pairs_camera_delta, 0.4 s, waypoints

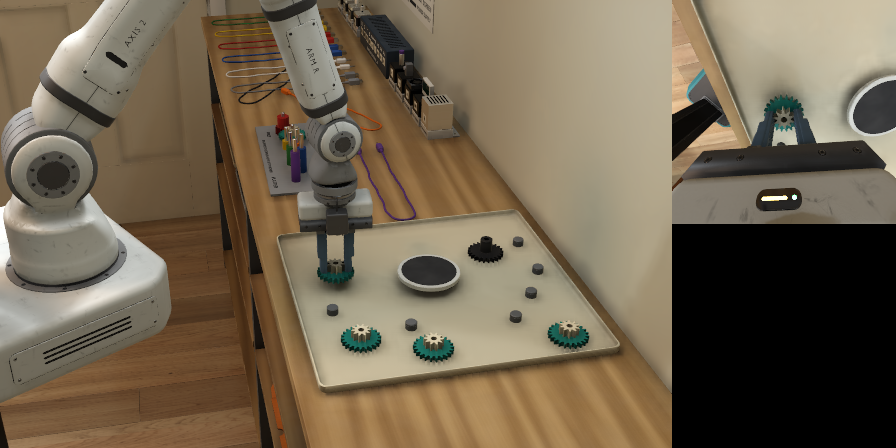R -1 62 1498, 1 87 50, 100 -6 8, 27. Base. Camera 837, -1 -87 -49

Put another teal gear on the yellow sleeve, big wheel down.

position x=-30 y=-136 z=+93 rotation rx=+0.3 ry=-0.8 rz=-0.5 grip=-8 | base forward=+0 left=+0 turn_left=+0.0
